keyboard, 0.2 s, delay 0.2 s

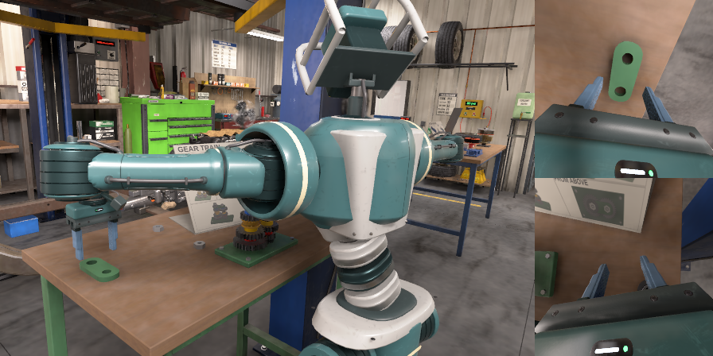R 178 346 1285, -53 81 25, 41 -1 91, 56. L -398 386 841, 0 100 0, -64 0 -77, 70. Base. Camera 1305, 1 22 98, 100 -4 0

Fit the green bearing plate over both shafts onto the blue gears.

L> d1 f8
